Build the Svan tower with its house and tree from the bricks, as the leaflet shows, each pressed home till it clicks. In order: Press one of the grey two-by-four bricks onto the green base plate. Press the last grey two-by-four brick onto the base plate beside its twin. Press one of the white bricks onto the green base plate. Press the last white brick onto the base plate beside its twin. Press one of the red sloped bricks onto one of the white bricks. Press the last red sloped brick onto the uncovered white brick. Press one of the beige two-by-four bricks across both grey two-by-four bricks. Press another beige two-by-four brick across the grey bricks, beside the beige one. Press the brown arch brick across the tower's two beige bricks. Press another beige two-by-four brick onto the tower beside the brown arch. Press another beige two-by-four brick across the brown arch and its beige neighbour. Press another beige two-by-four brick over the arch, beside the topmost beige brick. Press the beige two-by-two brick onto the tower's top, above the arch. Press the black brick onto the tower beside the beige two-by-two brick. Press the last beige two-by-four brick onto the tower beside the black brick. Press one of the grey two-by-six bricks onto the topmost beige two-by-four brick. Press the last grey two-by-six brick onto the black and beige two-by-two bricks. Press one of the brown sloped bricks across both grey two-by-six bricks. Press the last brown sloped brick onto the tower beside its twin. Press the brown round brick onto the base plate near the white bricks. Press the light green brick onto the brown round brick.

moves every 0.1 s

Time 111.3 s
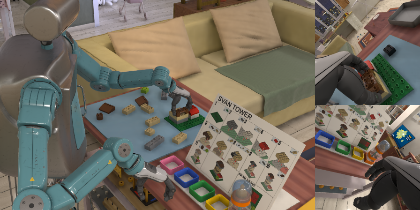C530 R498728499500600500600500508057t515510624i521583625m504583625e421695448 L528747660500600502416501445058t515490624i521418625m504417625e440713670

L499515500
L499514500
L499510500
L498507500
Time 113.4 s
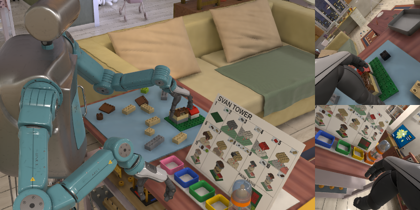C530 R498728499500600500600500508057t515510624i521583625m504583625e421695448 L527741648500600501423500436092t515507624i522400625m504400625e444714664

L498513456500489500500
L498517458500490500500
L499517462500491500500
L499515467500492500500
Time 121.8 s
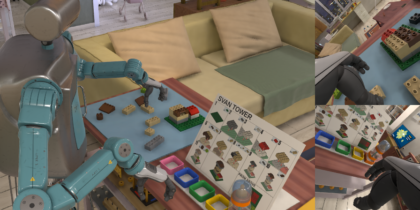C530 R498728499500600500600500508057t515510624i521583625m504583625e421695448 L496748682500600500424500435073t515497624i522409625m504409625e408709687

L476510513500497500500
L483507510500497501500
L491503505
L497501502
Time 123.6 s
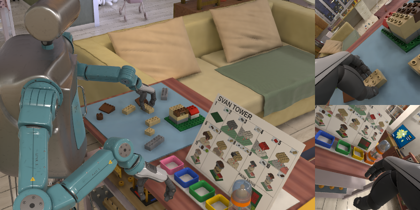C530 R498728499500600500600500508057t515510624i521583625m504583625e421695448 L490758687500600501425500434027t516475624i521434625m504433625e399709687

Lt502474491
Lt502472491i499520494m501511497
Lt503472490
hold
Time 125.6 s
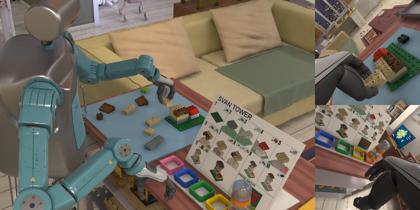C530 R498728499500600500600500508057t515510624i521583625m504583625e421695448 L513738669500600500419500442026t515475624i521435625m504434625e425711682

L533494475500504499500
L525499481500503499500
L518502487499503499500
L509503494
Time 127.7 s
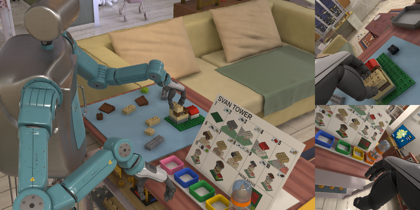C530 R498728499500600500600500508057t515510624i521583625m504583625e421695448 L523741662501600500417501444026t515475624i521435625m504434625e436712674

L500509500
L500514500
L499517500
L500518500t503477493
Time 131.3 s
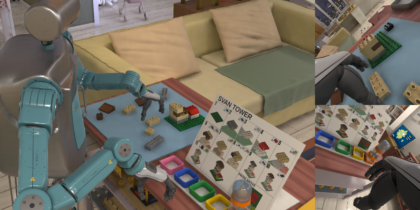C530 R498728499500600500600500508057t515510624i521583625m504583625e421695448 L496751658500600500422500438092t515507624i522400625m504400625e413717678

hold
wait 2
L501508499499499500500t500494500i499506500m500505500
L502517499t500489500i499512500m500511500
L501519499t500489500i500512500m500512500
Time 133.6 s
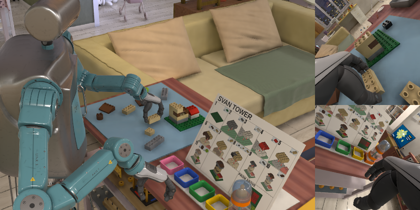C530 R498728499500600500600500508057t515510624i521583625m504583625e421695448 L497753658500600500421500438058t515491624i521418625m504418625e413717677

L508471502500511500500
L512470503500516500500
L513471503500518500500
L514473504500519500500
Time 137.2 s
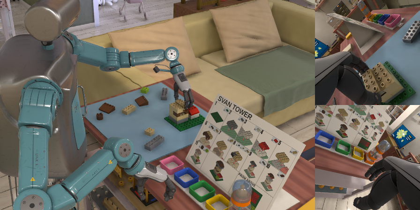C530 R498728499500600500600500508057t515510624i521583625m504583625e421695448 L529741665500600500444500583058t514491624i521418625m504418625e448695683

L500505500
hold
L499502500
Lt503475497
hold
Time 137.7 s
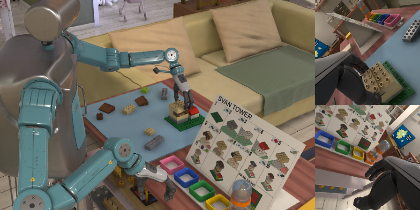C530 R498728499500600500600500508057t515510624i521583625m504583625e421695448 L529741665501600500444500583058t514491624i521418625m504418625e448696682

hold
L500508500
L500514500
L499517500
L499518500
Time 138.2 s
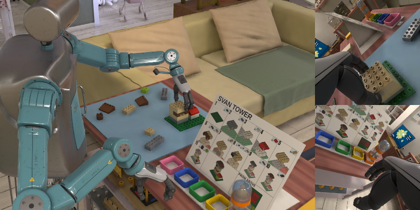C530 R498728499500600500600500508057t515510624i521583625m504583625e421695448 L529743665502600500444501583058t515491624i521419625m504418625e448696682

L499517501500500501500t502473497i500517498m500509499
L499516501
L499511501
L498507501
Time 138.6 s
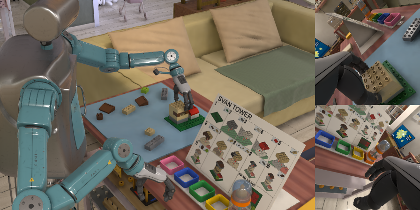C530 R498728499500600500600500508057t515510624i521583625m504583625e421695448 L529743665502600500444501583058t515492624i522419625m505419625e448696682

L499507501
L499507500t502472496
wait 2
L499505500t501486499i499509499m500505499
L499503500t500501500i500501500m500501500
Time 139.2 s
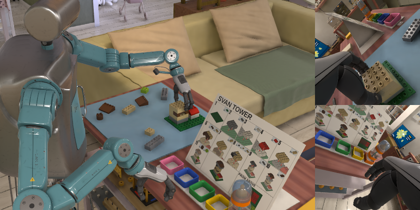C530 R498728499500600500600500508057t515510624i521583625m504583625e421695448 L529742665501600500444501583059t515492624i521419625m504418625e448696682

L499502501i500499500m500499500
Lt500501500i500498500m500498500
L499501501t500501500i500498500m500498500
Lt500502500i500498500m500497500
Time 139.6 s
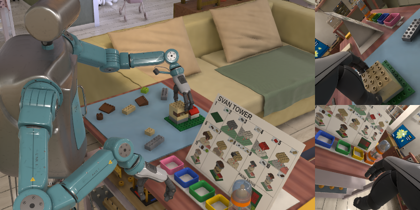C530 R498728499500600500600500508057t515510624i521583625m504583625e421695448 L529743665501600500444501583063t515494624i521416625m504416625e448696682

L500498500t500505500i500492500m500492500
L500496500t500503500m500493500
L500489499i500495500m500496500
L498484498
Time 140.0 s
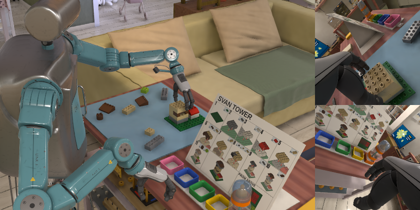C530 R498728499500600500600500508057t515510624i521583625m504583625e421695448 L529740665501600500444501583074t515497624i521409625m504409625e447696683

L489484491500497500500
L478489482500494500500
L469499475500492500500
L465507472499491500500
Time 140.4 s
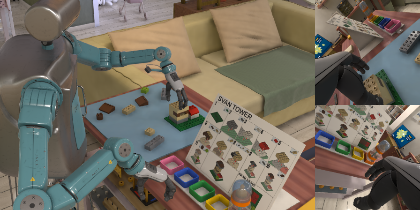C530 R498728499500600500600500508057t515510624i521583625m504583625e421695448 L519737657501600500436500577074t515497624i521409625m504409625e438697688

L465514471499491501500
L466518471499492501500
L466520471500492500500
L466519472500492500500
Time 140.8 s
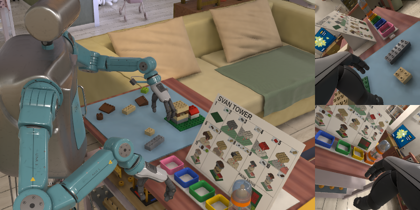C530 R498728499500600500600500508057t515510624i521583625m504583625e421695448 L504744645501600501427500569074t515497624i521409625m504409625e424702691

L470517475499492500500
L475515479499493500500
L481511484500495500500
L486508488500497501500
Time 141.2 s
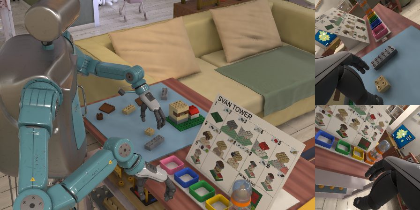C530 R498728499500600500600500508057t515510624i521583625m504583625e421695448 L494750637501600500421501562074t515497624i521409625m504409625e415705690

L493504493
L497502498
L500500500500500500500
hold
L500500500
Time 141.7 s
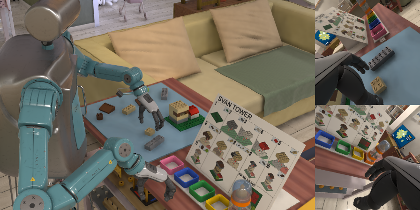C530 R498728499500600500600500508057t515510624i521583625m504583625e421695448 L493750636500600500421500561074t515497624i521409625m504409625e414706690

L500502500t501496500i500503500m500503500
L500508500t501490500i500509500m500509500
L501515499500499500500t500487500i500512500m500512500
L501516499t500487500i500512500m500512500
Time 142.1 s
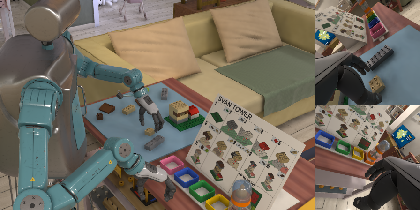C530 R498728499500600500600500508057t515510624i521583625m504583625e421695448 L493754636500600500420500561057t515489624i521417625m504417625e413707689

L500514500t500489500i500512500m500512500
L500508500t500490500i500512500m500512500
Lt500491500i500512500m500512500
L500501500t500491500i500505500m500505500
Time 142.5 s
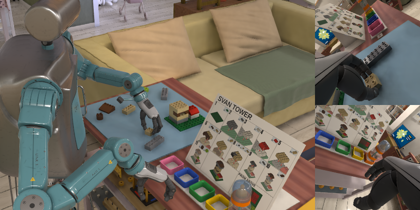C530 R498728499500600500600500508057t515510624i521583625m504583625e421695448 L493757636500600500420500560030t515477624i521432625m504432625e413708688

Lt500502500
Lt501491498i499506498m500503499
Lt502480494i499514496m500507497
Lt503473491i499517494m500509496
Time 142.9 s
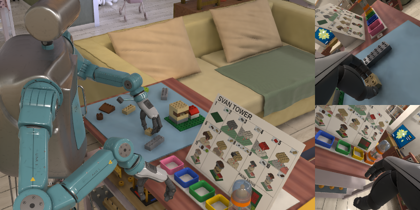C530 R498728499500600500600500508057t515510624i521583625m504583625e421695448 L493758636500600500420500560026t515475624i521434625m504433625e413708688

Lt502475492
Lt502474491i499518494m500510497
hold
Lt502475492i500517495m500509497
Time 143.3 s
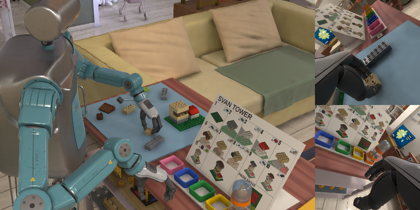C530 R498728499500600500600500508057t515510624i521583625m504583625e421695448 L493758636500600500420500560026t515475624i520434625m504434625e413708688

Lt502476493i500516495
Lt501478493m501508497
Lt501479494i499514496
Lt501481495m500507498
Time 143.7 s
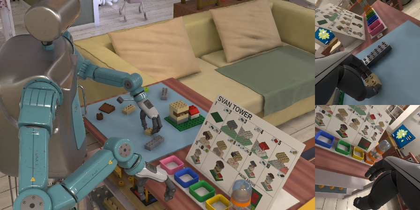C530 R498728499500600500600500508057t515510624i521583625m504583625e421695448 L493758636500600500420500560026t515475624i521434625m505434625e413708688

Lt501482495i499513497
Li500512497
Lt501483496m500506498
L500499500i500511497
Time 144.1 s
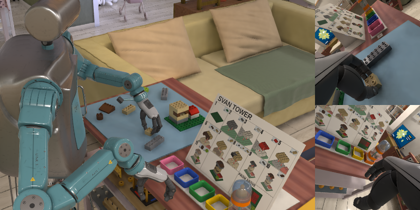C530 R498728499500600500600500508057t515510624i521583625m504583625e421695448 L493757636500600500420500560026t515475624i522434626m504434625e413708688

L500491500t501484496
L501482501500499500500i499510497
L506478505500494500500
L512478508500489500500
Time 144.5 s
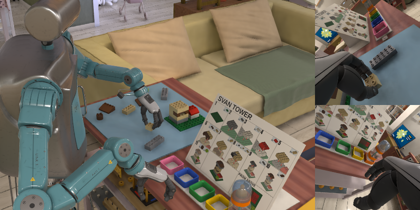C530 R498728499500600500600500508057t515510624i521583625m504583625e421695448 L495750637500600500417500556027t515476624i521434626m504434625e414707689

L517481512500485500500
L520484513500482500500
L521485514500481500500
L521485515500481500500
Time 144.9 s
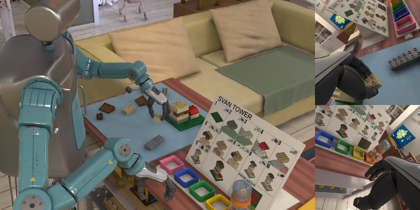C530 R498728499500600500600500508057t515510624i521583625m504583625e421695448 L503743643500600500405500533027t515476624i521434626m504434625e418708687

L520485515500481500500
L520485515500481500500
L521485514500481500500
L521486514500481500500
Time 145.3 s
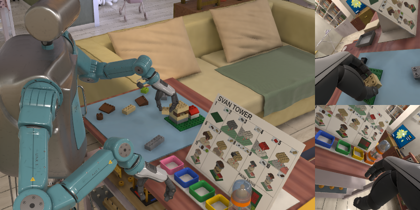C530 R498728499500600500600500508057t515510624i521583625m504583625e421695448 L512737649500600499400500505027t515476624i521434626m504434625e425710683

L520488514501481500500
L520490514501481499500
L520493514500481499500
L521496514500481500500
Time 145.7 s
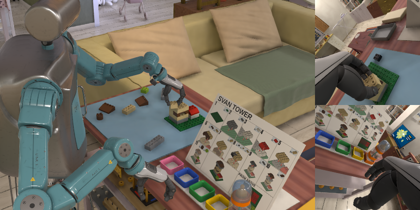C530 R498728499500600500600500508057t515510624i521583625m504583625e421695448 L521733655500600499403500477027t515476624i521434626m504434625e433710678

L521498514500481500500
L520498514501481500500
L518498513501483500500
L515498511500486500500
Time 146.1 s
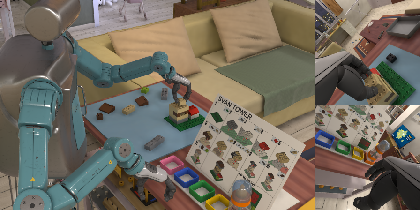C530 R498728499500600500600500508057t515510624i521583625m504583625e421695448 L529732660500600500412500453027t515476624i521434626m504434625e442710673

L511501508500489499500
L508503505500492499500
L505503503
L502502501
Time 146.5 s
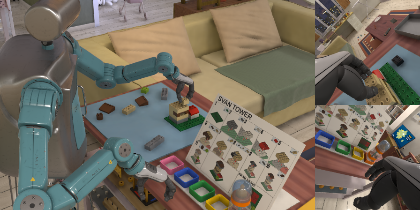C530 R498728499500600500600500508057t515510624i521583625m504583625e421695448 L532733662501600499417500445027t515476624i521434626m504434625e445709670

hold
L499501500
hold
hold
L500504500501499500500
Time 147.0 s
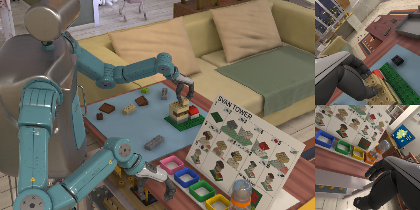C530 R498728499500600500600500508057t515510624i521583625m504583625e421695448 L532734662501600500417500445027t515476624i521434626m504434625e445710670

L500507500
L500507500
L500504500
L500503500
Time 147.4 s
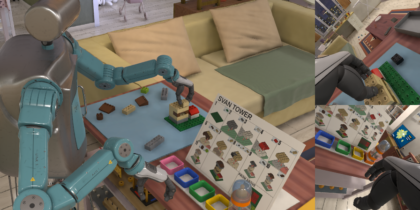C530 R498728499500600500600500508057t515510624i521583625m504583625e421695448 L532736663501600500417501444026t515475624i521434625m504434625e444710670

hold
hold
L500506500
L500510500
L499511500500500501500
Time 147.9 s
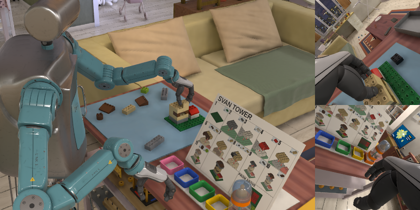C530 R498728499500600500600500508057t515510624i521583625m504583625e421695448 L532737663501600500417501444026t515476624i521435625m504434625e444711669

L499510500
L499511500t501481495i500512496
L499510500t501479494m501506498
L499507500t502478494i499513496m501507498
L499504500t502477494
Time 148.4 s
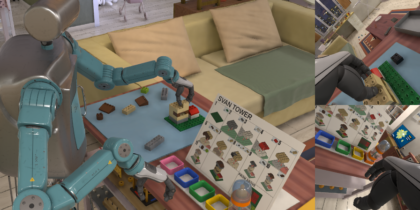C530 R498728499500600500600500508057t515510624i521583625m504583625e421695448 L532737663501600500417501444026t514475624i521435625m505434625e444711669

Li499514496
Lt502477493
Lt502478494
hold
Lt501484496i500510497m500505498
L500504500t500495499i500503499m500502499
L500503500t500501500i500499500m500499500
Lt500501500i500499500m500499500
L499502500t500501500i500498500m500498500
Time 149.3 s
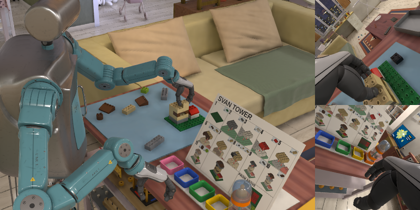C530 R498728499500600500600500508057t515510624i521583625m504583625e421695448 L532737663500600500417501444030t514477624i521433625m504432625e444711669

L499501500t500502500i500498500m500497500
L500499501t500505500i500493500m500493500
L500498501t501510500i500488500m500488500
L500496500t501512500i500486500m500486500
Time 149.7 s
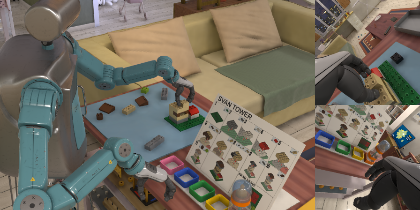C530 R498728499500600500600500508057t515510624i521583625m504583625e421695448 L532737663500600500417500444046t515484624i521423625m504423625e444711669

L501490499i500490500
L504485498
L514487494
L524495490
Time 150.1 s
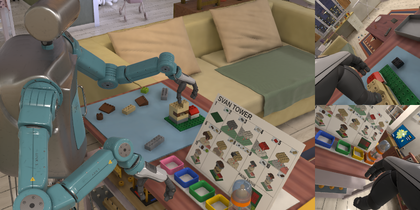C530 R498728499500600500600500508057t515510624i521583625m504583625e421695448 L535732661500600500417500444060t515491624i521416625m504416625e447709668

L531508488500501500500
L532521487
L532528487
L531530488
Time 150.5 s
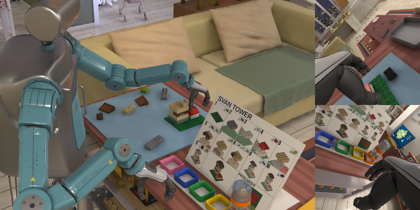C530 R498728499500600500600500508057t515510624i521583625m504583625e421695448 L549741655500600500417500445060t515491624i521416625m504415625e457706659

L527527489
L523524490500501499500
L518518493
L512513495
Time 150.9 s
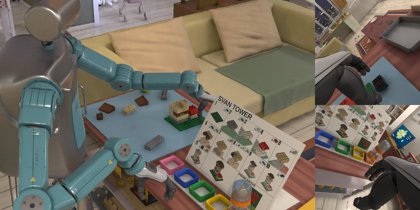C530 R498728499500600500600500508057t515510624i521583625m504583625e421695448 L558750652500600500416500445060t515491624i521416625m504415625e464702651

L506507497
L502502499
hold
hold
L500508501t500495500i500503500m500503500
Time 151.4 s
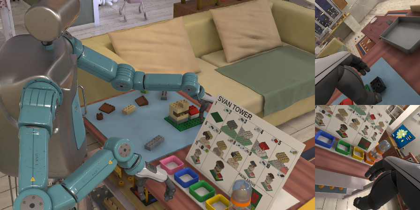C530 R498728499500600500600500508057t515510624i521583625m504583625e421695448 L559751651500600500416500446060t515491624i521416625m504415625e465701649

L501516502500499501500t500490500i500508500m500508500
L501517502t500487500i500512500m500512500
L501513500t500488500i500512500m500512500
L500508500t500490500i500512500m500512500
